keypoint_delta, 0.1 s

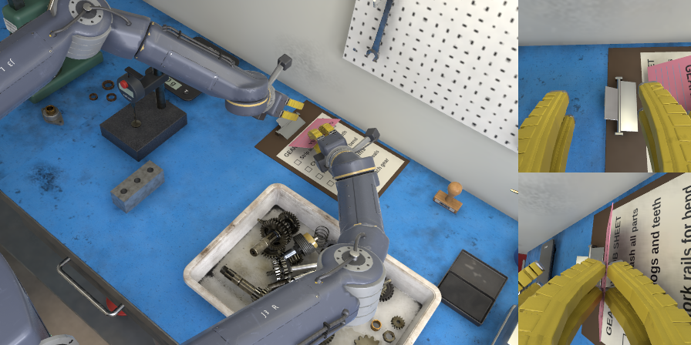R 211 1016 927, -21 45 87, 42 84 -34, 0. L 118 974 990, 39 70 61, 84 0 -54, 68. Camera 1063, 5 78 62, 100 -7 0

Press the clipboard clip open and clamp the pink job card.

R497502502499496501503504498 L507511514464504517531504474
